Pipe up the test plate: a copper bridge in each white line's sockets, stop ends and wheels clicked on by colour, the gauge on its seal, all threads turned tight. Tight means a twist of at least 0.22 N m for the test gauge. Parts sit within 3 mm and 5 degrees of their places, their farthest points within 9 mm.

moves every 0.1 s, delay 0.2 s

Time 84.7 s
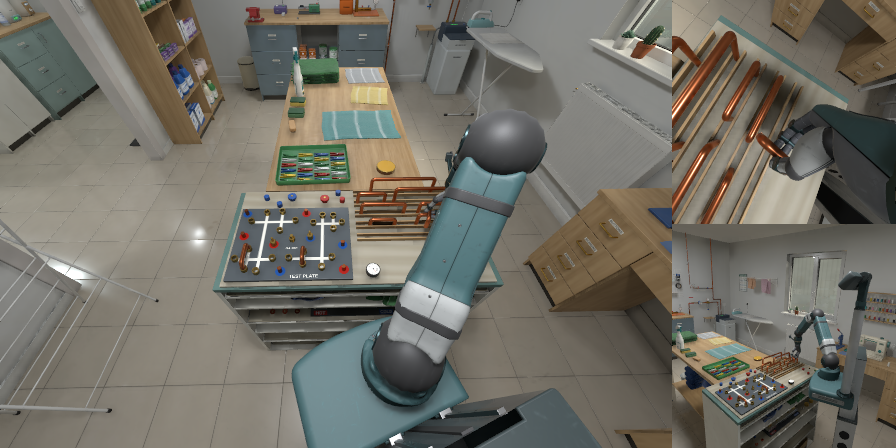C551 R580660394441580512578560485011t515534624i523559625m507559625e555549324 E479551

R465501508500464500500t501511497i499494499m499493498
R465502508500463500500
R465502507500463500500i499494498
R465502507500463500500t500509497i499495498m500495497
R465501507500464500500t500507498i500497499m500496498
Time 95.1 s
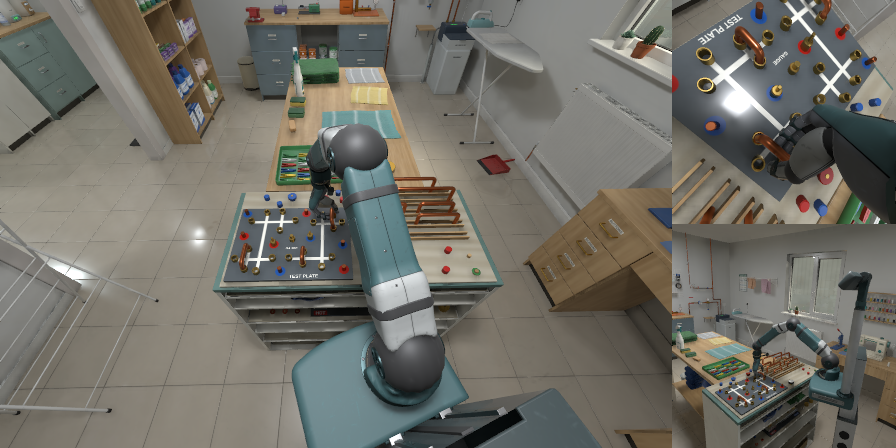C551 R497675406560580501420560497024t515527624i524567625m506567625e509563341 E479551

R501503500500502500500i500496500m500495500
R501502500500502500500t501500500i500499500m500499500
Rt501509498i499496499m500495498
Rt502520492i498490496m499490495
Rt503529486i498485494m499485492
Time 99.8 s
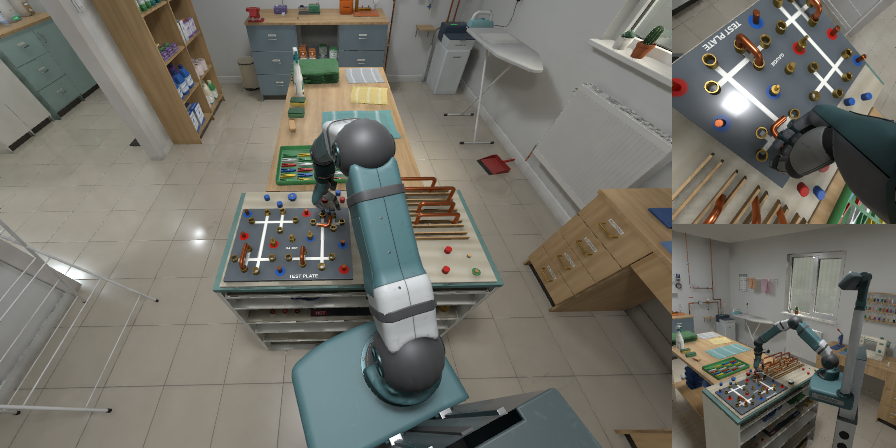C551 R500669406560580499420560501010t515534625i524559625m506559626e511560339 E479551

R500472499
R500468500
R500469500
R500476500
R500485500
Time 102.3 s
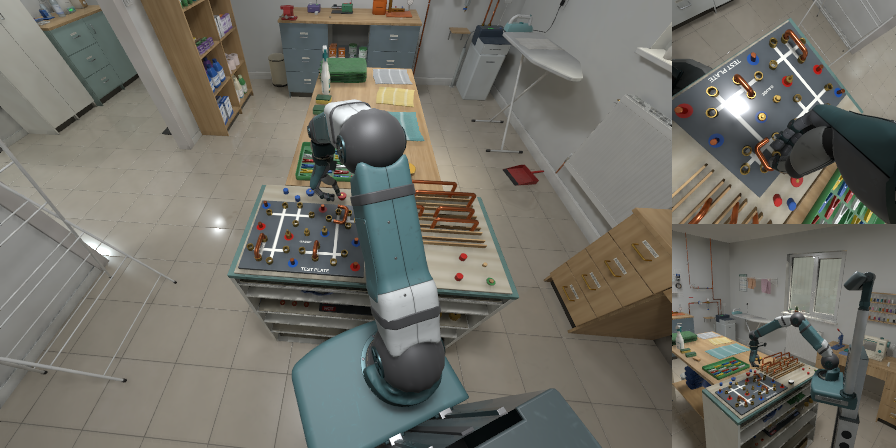C551 R500651406560580499420560501010t515534625i524559625m506559626e511553332 E479551

B500500570
B500500575
B500500578
B499500580
B499500582
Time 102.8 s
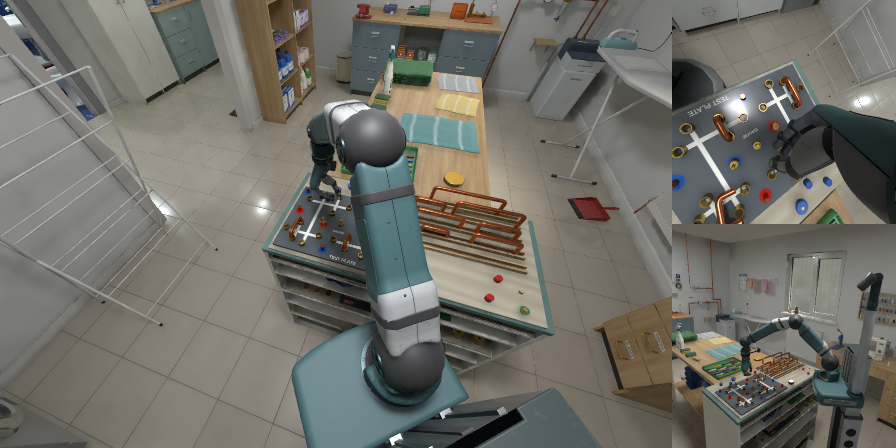C551 R499651405560580499420560501010t515534625i524559625m506559626e511552332 E479551

B500500584
B500500585
B500500584
B500500582
B500500579
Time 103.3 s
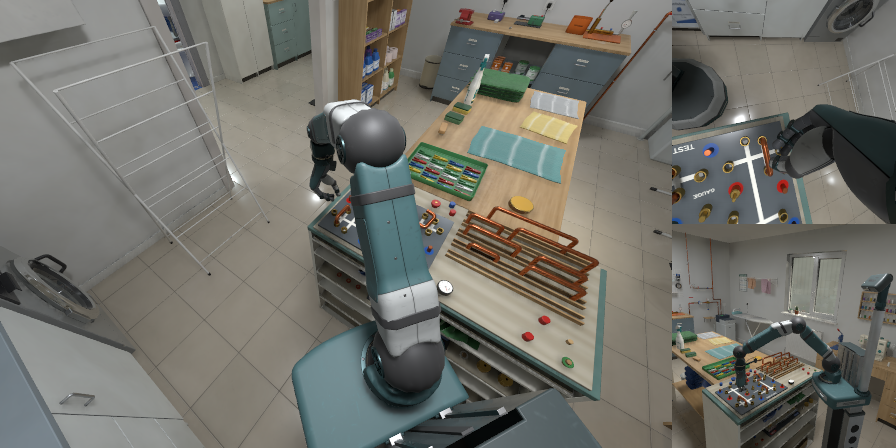C551 R499651405560580499420560501010t515534625i524559625m506559626e513552332 E479551

B500500576
B500500572
B500500567
B499500561
B499500554
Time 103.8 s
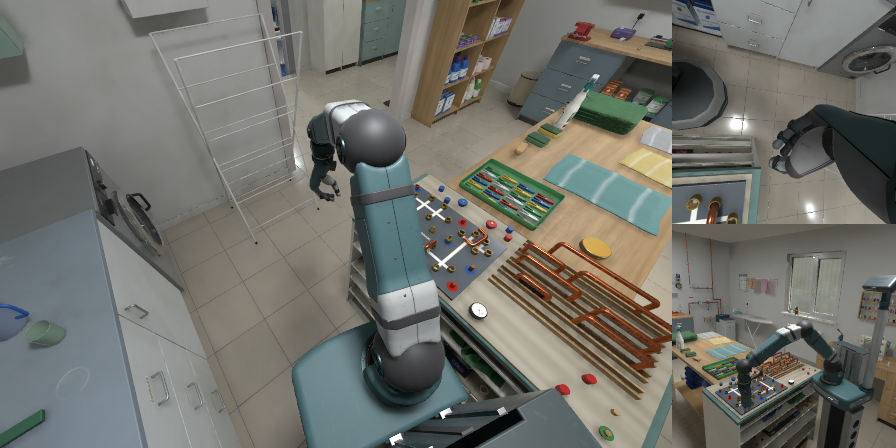C551 R499651405560580499420560501010t515534625i524559625m506559626e513552333 E479551

B500500548
B500500540
R501500501 B500500533
B500500524
B500500516
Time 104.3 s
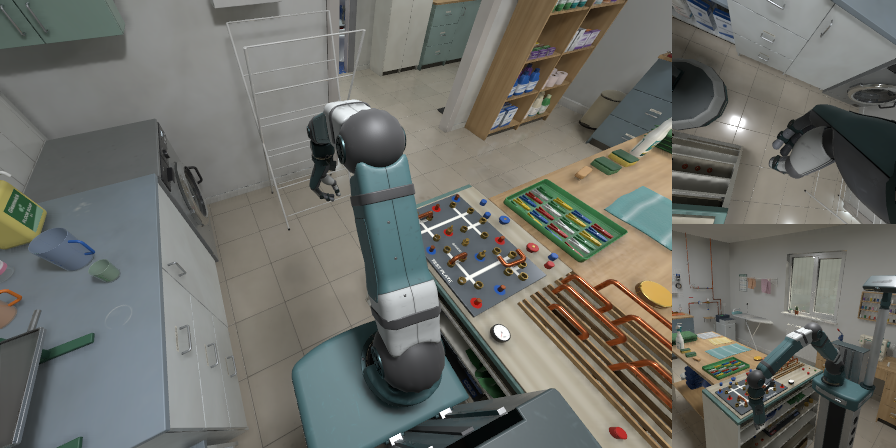C551 R499651405560580500420560501010t515534625i524559625m506559626e513552332 E479551

R501500501500501500500 B500500507
B495500502
B485500499
B471500499
B459500500
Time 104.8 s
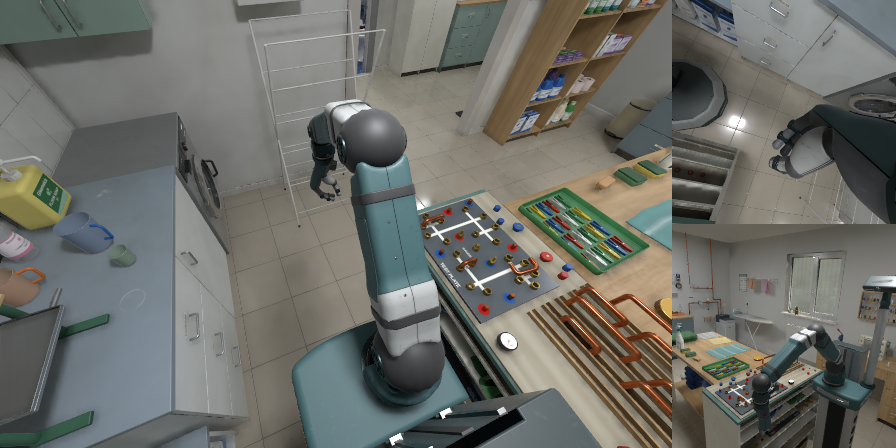C551 R500651405560580499420560501010t515534625i524559625m506559626e513552332 E479551

B449500501
B442500501
B437500501
B435500501
B436500501
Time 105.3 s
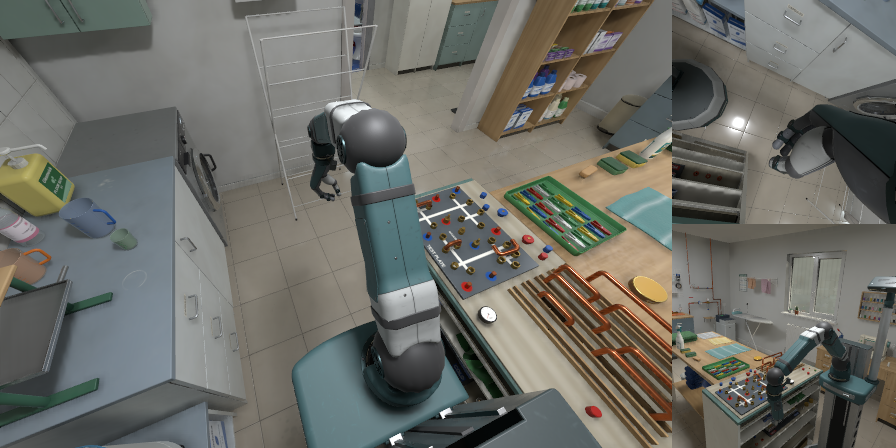C551 R500651405560580499420560501010t515534625i524559625m506559626e513553332 E479551

B441500500
B447500500
B456500500
B467500500
B480500500
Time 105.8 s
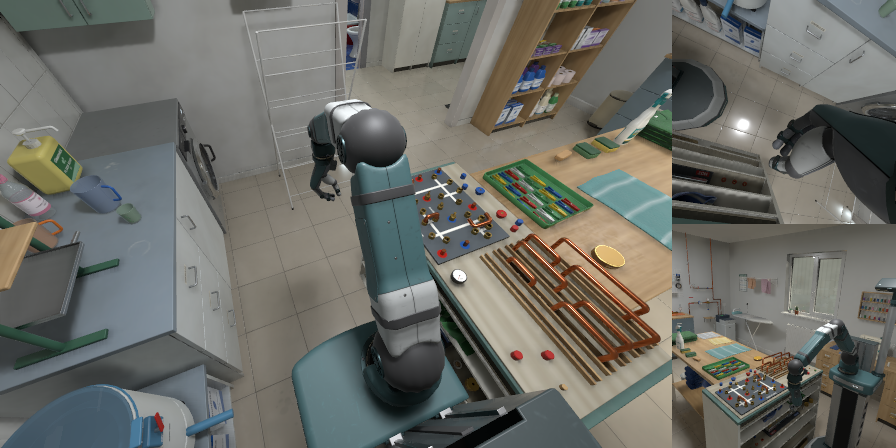C551 R500650406560580499420560501010t515534625i524559625m506559626e513552333 E479551

hold
B499500496
B501500489
B500500480
B500500473
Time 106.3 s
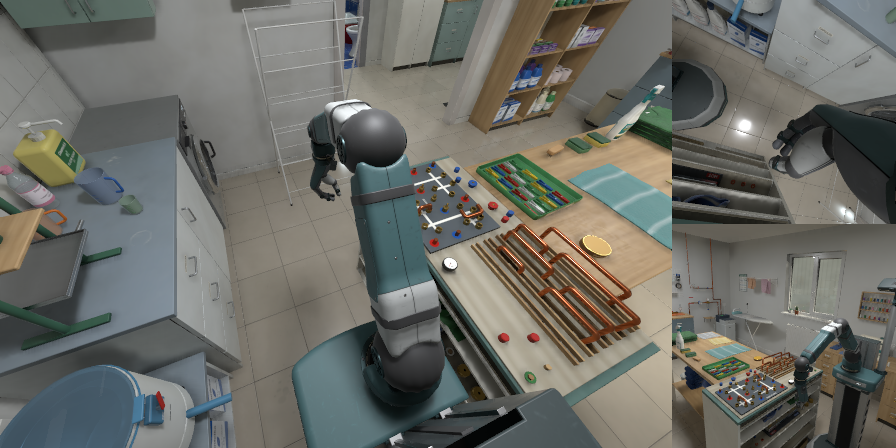C551 R500651406560580499420560501010t515534625i524559625m506559626e513552333 E479551

R501500500 B500500467
B500500462
R501500500 B500500456
R501500500 B500500449
B500500443
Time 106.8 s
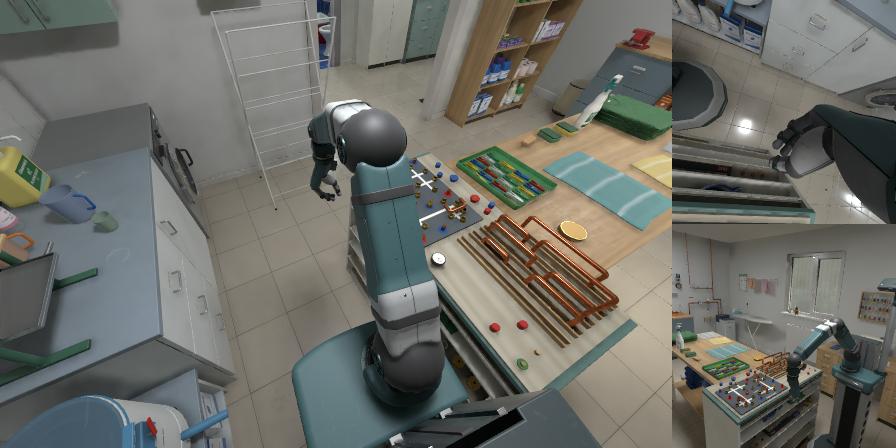C551 R500651406560580499420560501010t515534625i524559625m506559626e513552333 E479551

R501500501 B500500439
B500500434
B500500430
B500500425
R501500500 B500500423
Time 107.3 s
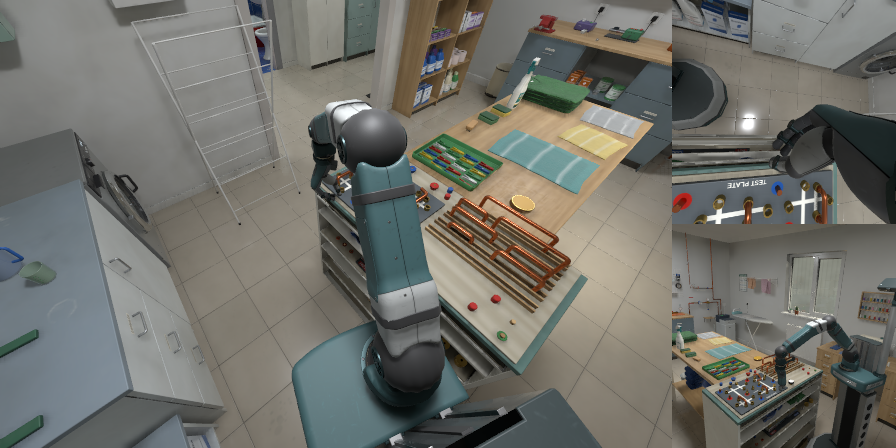C551 R500651406560580499420560501010t515534625i524559625m506559626e515553333 E479551

B500500419
B500500418
B500500415
B500500415
B500500414
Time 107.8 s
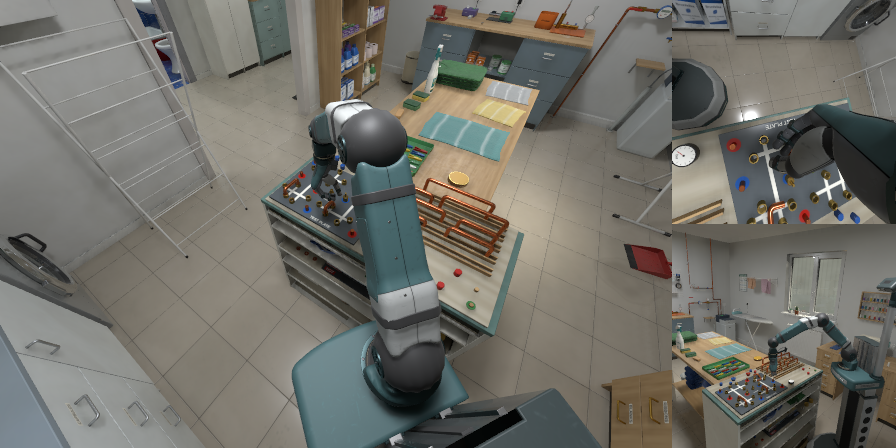C551 R500651406560580499420560501010t515534625i524559625m506559626e515552333 E479551

B500500414
B500500414
B500500416
B500500418
B500500421
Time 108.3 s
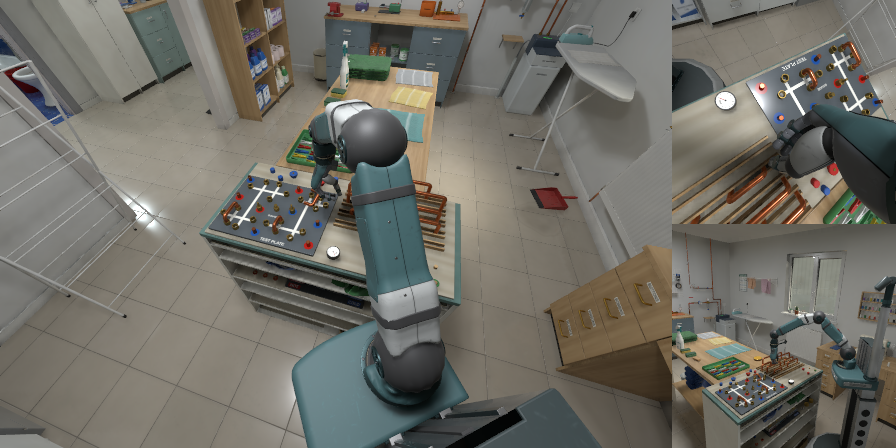C551 R500651406560580499420560501010t515534625i524559625m506559626e513552333 E479551

B500500424
B500500427
B500500431
B500500436
B501500442
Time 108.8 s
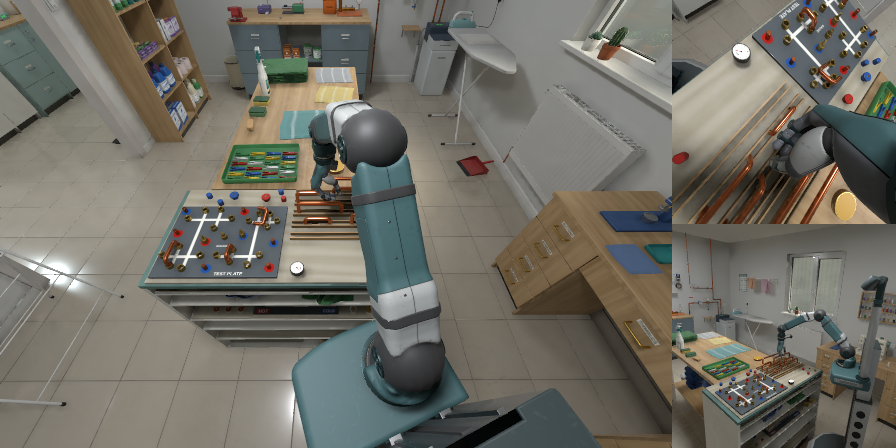C551 R500651406560580499420560501010t515534625i524559625m506559626e515552333 E479551

R499500500 B501500447
R499500500 B500500452
B499500458
B500500465
R499500499 B500500472
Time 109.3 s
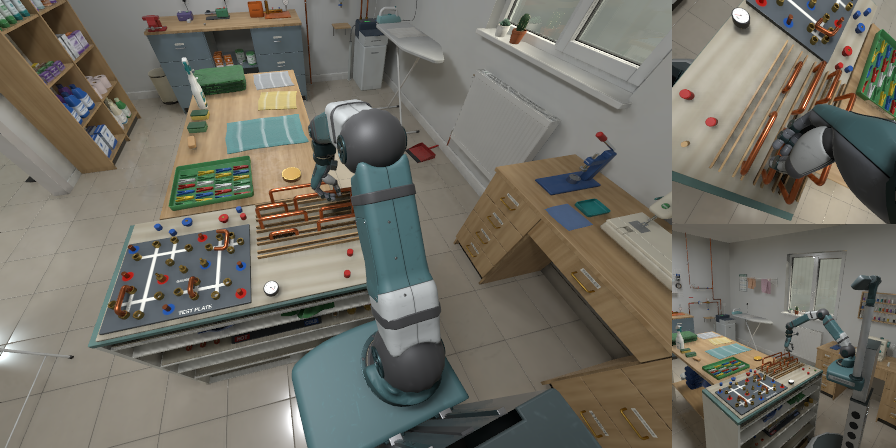C551 R500651406560580499420560501010t515534625i524559625m506559626e513553332 E479551

B500500479
B500500486
R499499499 B500500493
R499500500
hold
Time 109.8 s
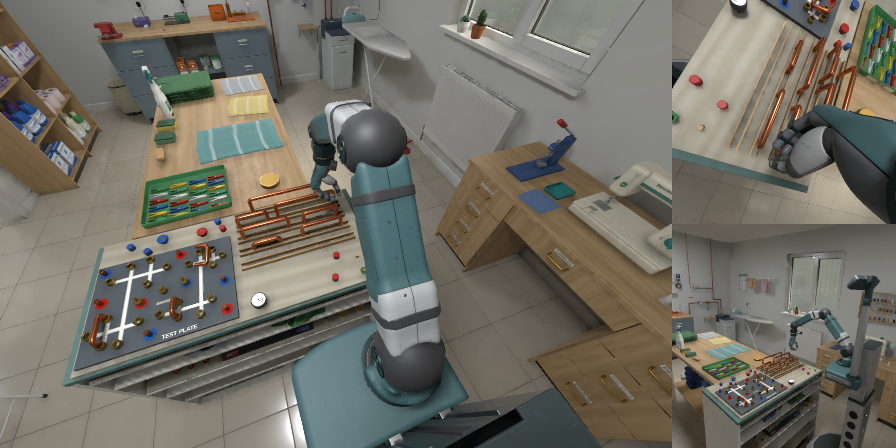C551 R500651406560580499420560501010t515534625i524559625m506559626e513552333 E479551

hold
hold
Rt500498500i500503501m500499499
Rt499487502i499515503m499492492
Rt499471502i496531502m499482473
Rt500461499i493538498m499486460
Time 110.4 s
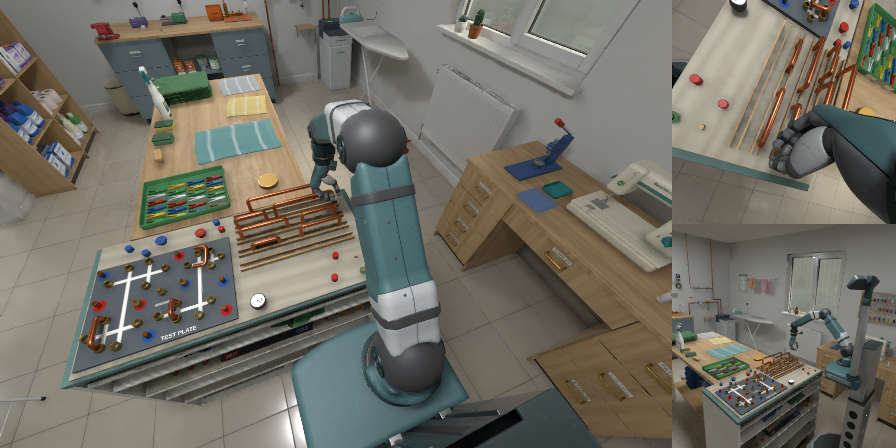C551 R500651406560580499420560501012t515533625i524562626m506558625e513552333 E479551

Rt501467496i494530495m501494465
Ri495516496m501502477
hold
hold
Rm500500499
